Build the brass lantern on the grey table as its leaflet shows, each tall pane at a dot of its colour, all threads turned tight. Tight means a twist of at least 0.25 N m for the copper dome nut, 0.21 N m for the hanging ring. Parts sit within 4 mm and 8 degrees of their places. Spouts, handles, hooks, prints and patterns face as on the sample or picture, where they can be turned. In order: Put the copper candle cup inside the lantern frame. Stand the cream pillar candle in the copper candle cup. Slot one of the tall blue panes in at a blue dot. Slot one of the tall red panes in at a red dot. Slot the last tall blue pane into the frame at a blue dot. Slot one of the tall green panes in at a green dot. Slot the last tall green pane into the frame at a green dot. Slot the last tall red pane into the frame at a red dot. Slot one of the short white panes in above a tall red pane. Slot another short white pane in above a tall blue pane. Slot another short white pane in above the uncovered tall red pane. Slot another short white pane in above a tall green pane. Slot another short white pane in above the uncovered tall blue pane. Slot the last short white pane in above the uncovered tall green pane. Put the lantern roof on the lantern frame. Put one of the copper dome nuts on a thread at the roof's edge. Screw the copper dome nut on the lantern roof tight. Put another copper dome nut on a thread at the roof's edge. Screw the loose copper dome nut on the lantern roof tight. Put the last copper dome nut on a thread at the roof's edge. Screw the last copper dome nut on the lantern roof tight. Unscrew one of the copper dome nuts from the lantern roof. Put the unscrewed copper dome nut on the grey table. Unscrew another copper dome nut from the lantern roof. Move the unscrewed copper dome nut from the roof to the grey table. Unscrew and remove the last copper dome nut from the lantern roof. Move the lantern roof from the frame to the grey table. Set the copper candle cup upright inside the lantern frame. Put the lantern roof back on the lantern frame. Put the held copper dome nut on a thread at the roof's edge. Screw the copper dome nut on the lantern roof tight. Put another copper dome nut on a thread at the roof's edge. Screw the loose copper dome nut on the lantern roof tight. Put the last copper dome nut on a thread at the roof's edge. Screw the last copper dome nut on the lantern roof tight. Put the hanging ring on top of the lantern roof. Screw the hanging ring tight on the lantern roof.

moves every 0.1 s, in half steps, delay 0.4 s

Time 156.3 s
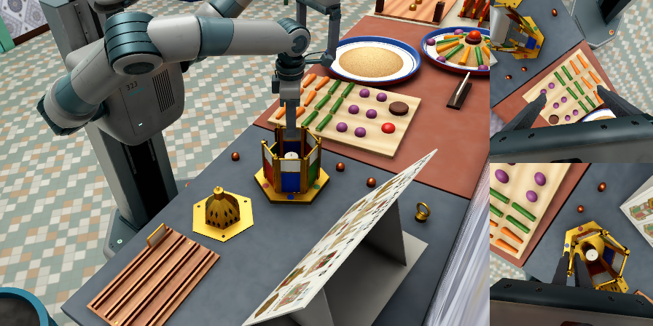C542 R516670468500600501490501401014e439584436 L537639522500600500451500587128e524587604

R493402496
R480388487500498500500
R459394472500492500500
R435422454500482500500
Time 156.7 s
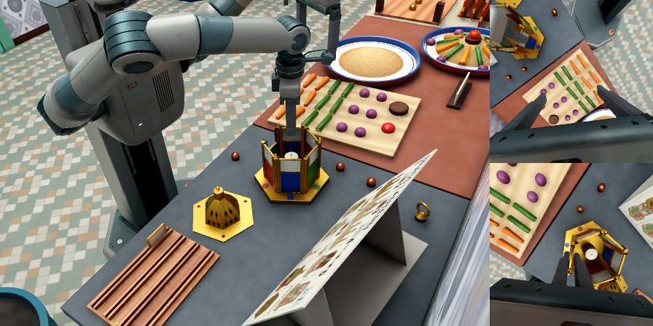C542 R516667468500600501490501401014e438583436 L537640522500600500451500587128e524587604

R416456438500468500500
R403488428500460500500
R395514422501458502500e414500408
R390528419499458502500
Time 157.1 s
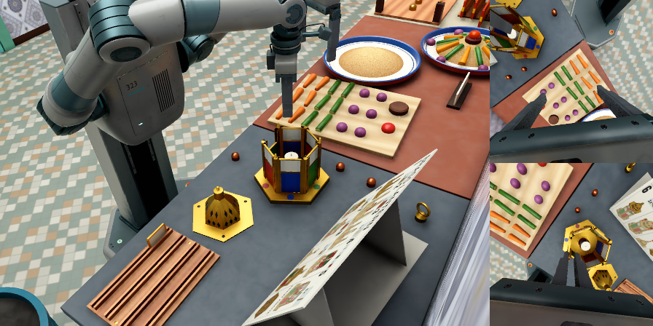C542 R513651466501600501492501400014e433577437 L537640522500600500451500587128e524587604

R387536417499460502500
R387538417500460500500
R387538417500460500500e402532409
R389538417500460500500e399536416
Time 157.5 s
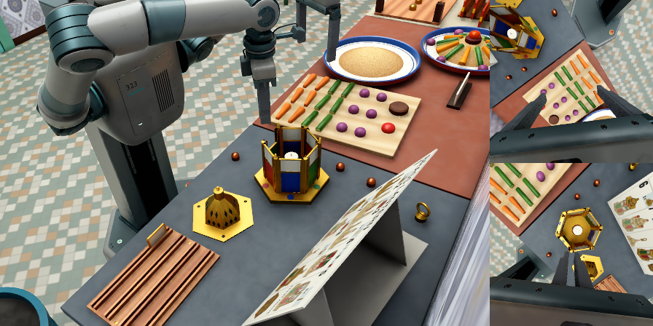C542 R495649452500600501517500401014e416574420 L537639522500600500451500587128e524587604

R388538419501460502500e399540422
R388538419501460502500e396546425
R387538417501460502500e393552428
R389538417500462500500e390558433
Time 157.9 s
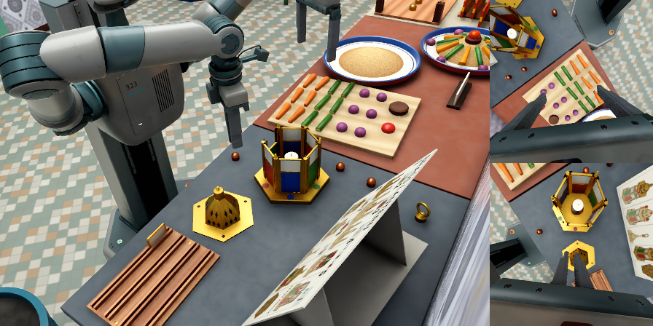C542 R479655440501600500536500407014e403577408 L537640522500600500451500587128e524587604

R389538417498462501500e388562440
R390540419498460501500e388566449
R390544421499458502500e388572455
R398550425501460502500e394574461
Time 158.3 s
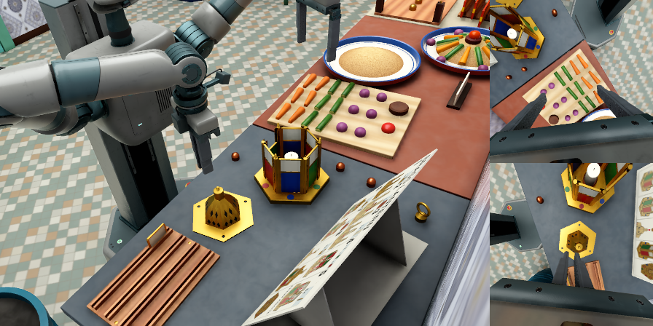C542 R461662426501600501557500418014e385584396 L537639522500600500451500587128e524587605

R408558432501466502500e406574468
R429562447501474502500e428564474
R453562467
R475546484498494501500
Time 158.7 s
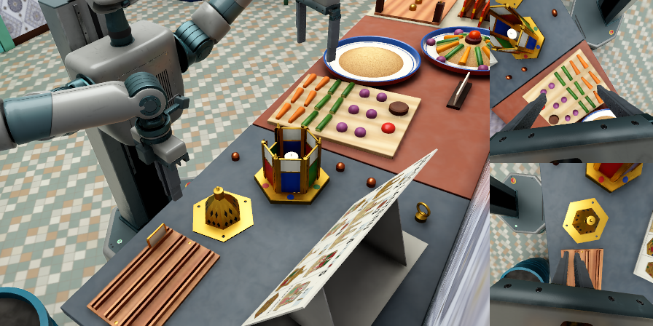C542 R443669413501600500574500433014e365595386 L537639522500600500451500587128e524587605

R488528495
hold
R498500501
hold
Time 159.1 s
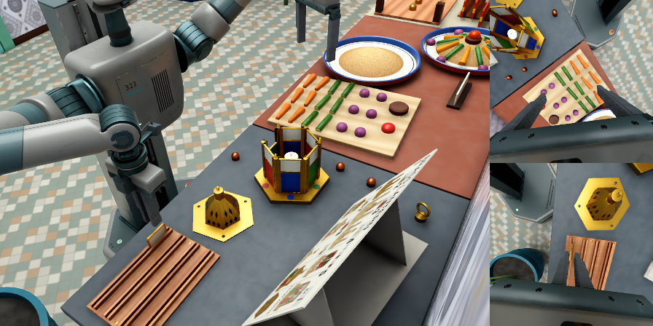C542 R432680404500600501583501444014e350608381 L537639522500600501451500587128e524587604

hold
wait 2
R501498502
hold
hold
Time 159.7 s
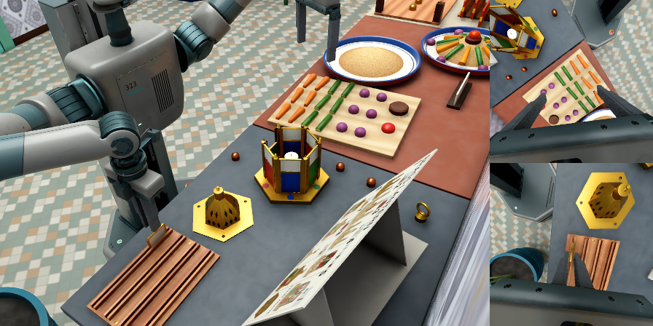C542 R432681404500600500583500444014e350608381 L537639522500600501451500587128e524587604

R502510501
R503522503
R503538503
R501548502
R499548502
R498538501e505512495
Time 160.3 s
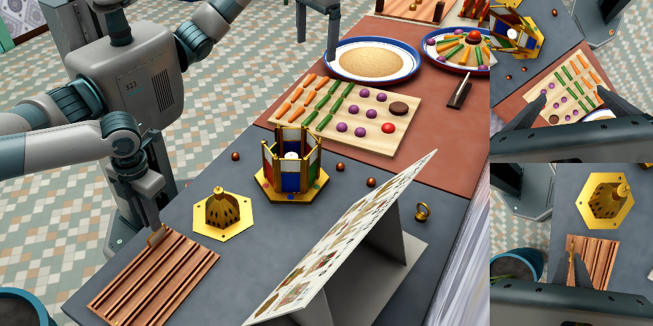C542 R432682404500600500583500444014e350608381 L537639522500600500451500587128e524587604

R498522501
hold
R499502502
hold
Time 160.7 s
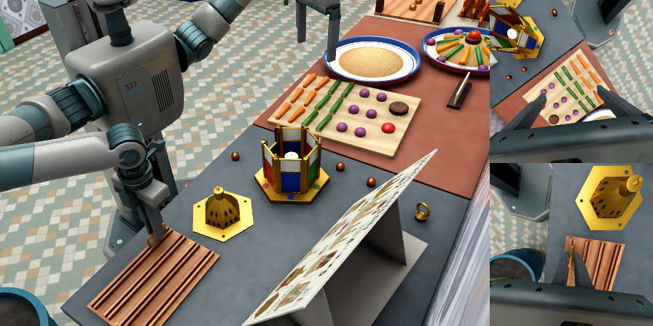C542 R432690404500600500583501444014e352611379 L537639522500600501451500587128e524587604

R498500501500500500486
hold
hold
hold
hold
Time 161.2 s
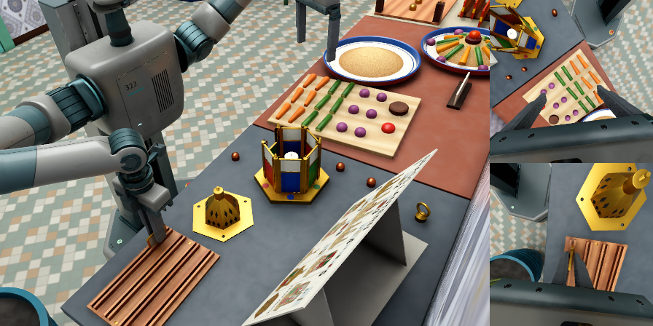C542 R432692404500600500583500444014e352612379 L537639522500600500451500587128e524587604

hold
R501480502
R501458504
R509424510
R522402519e518450518
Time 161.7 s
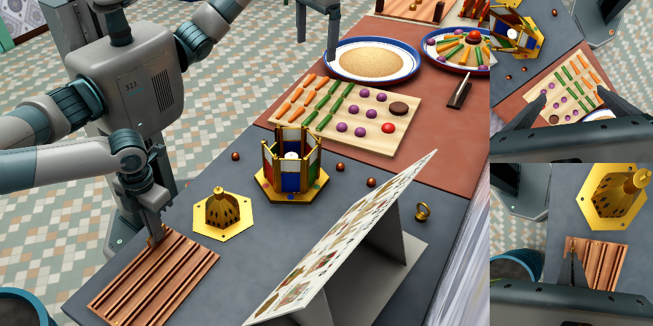C542 R432692404500600500583501444003e352612379 L537639522500600501451500587128e524587604

R542394538e546434524
R563402555e573424529
R580422569
R593440578
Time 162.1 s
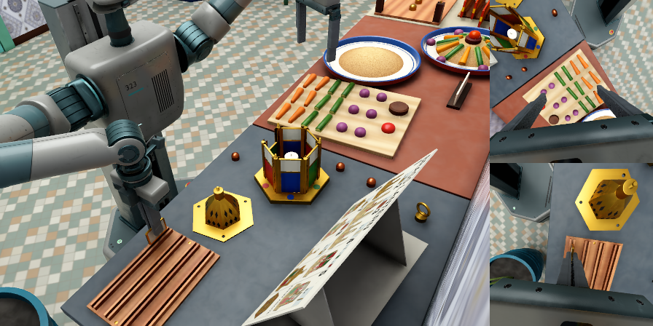C542 R433684405500600500583500444003e352610380 L537639522500600501451499587128e524587604

R598452582499502498500
R599460586e618448544
R599462586e616450550
R601462586
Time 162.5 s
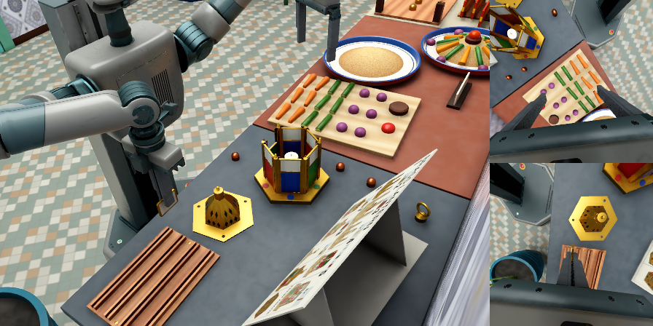C542 R444669413499600500583501444003e362598384 L537639522500600501451500587128e524587604

R601462586
R601464586499502498500
R601466586e610472567
R599466586e608476573
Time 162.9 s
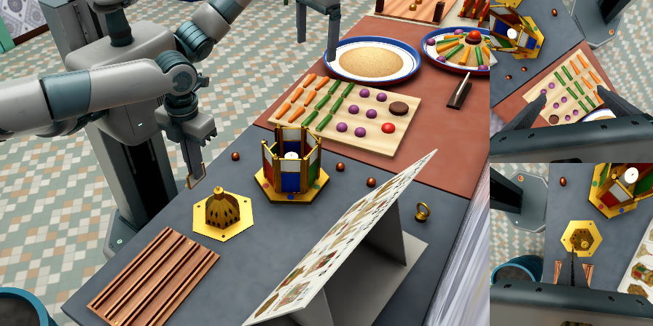C542 R460663427500600500582500443003e381589391 L537639522500600501451500587128e524587604

R599464586e605480576
R599466584e603488579
R598474582501502498500e602494581
R595484579
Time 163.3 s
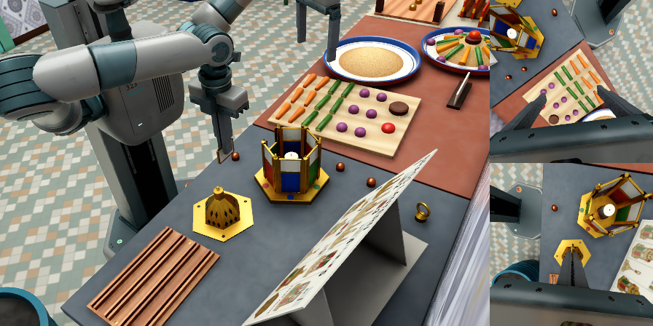C542 R477657441500600499582500442003e400583401 L537639522500600501451500587128e524587604

R574502562
R547516543499500498500
R522518521
hold
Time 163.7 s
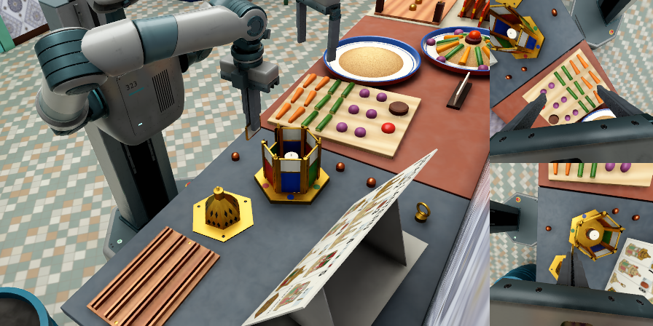C542 R494652455500600499582500442003e417580415 L537640522500600500451500587128e524587604

hold
hold
hold
hold
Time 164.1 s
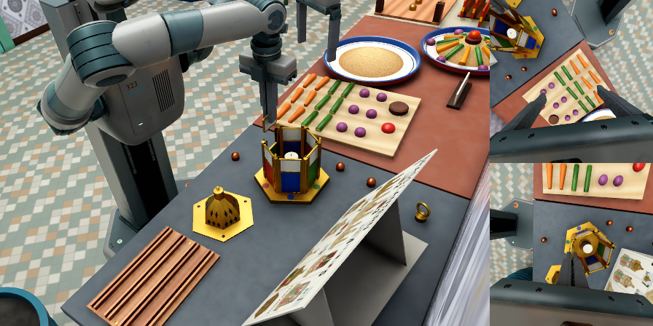C542 R503654462500600499581499442003e427582423 L537640522500600500451500587128e524587604

R496498499
hold
R495498497
R496498499
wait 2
R496512499
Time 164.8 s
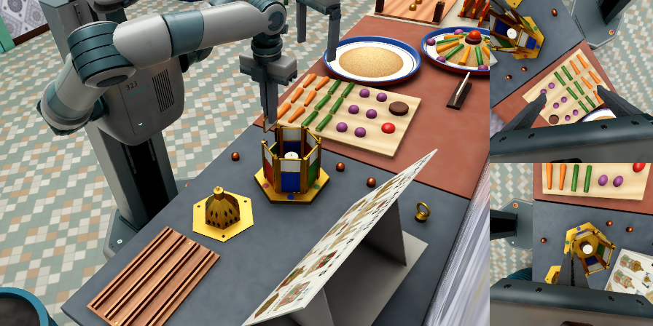C542 R503654462500600499581499442003e427582423 L537639522500600500451500587128e524587604

R496524499
R498534499502502499500
R498536499
R498538501
R496540501500500500500
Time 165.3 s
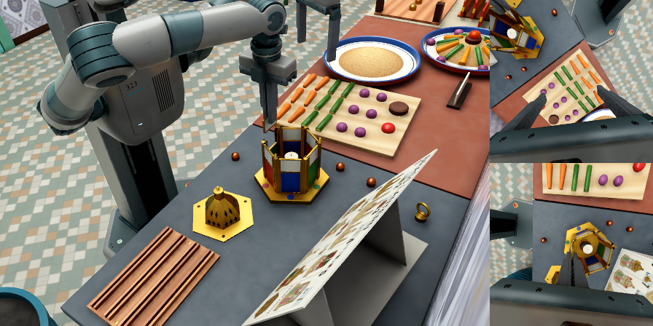C542 R503654462500600499581499442003e427582422 L537639522500600500451500587128e524587604

R496542501
R498544499e512516497
R498540499
R498532499
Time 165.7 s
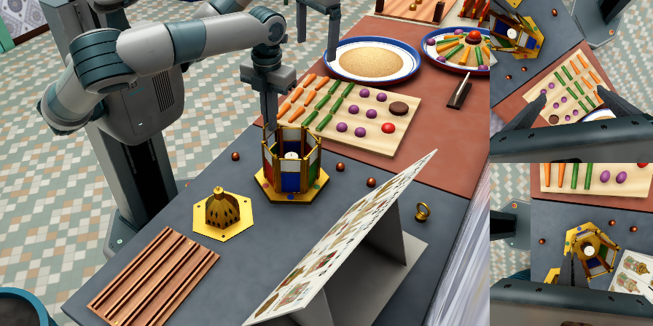C542 R503661462500600500581500441003e428585421 L537640522500600500451500587128e524587604

R496518501
hold
hold
hold
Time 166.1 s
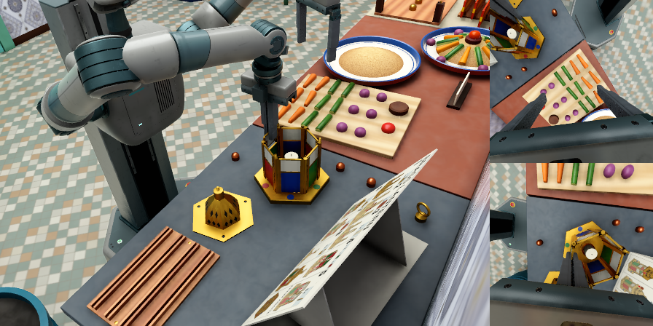C542 R503668462500600500581500441003e430587420 L537640522500600500451500587128e524587604

R498498501500500500511
hold
hold
hold
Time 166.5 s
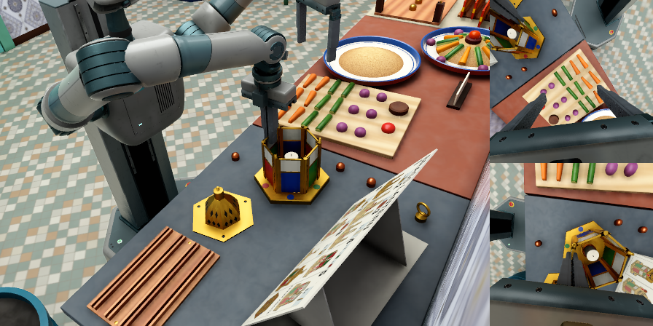C542 R502670462500600500581500441003e430588419 L537639522500600500451500587128e524587604

R498496499
R498482499
R498460499
R495426497
R490402493500500500528
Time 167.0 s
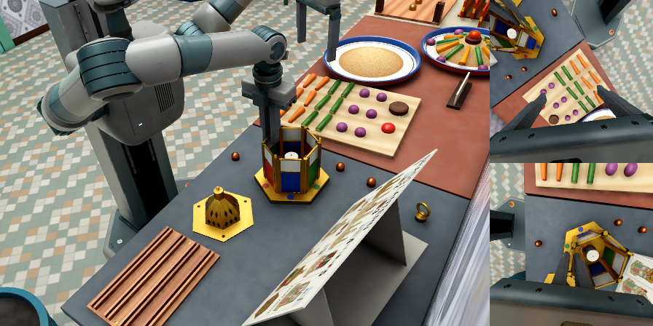C542 R503670462500600500581500441014e430588419 L537639522500600500451500587128e524587604

R473398472
R451414451e442468477
R431452426e426482450
R419490413e417496434
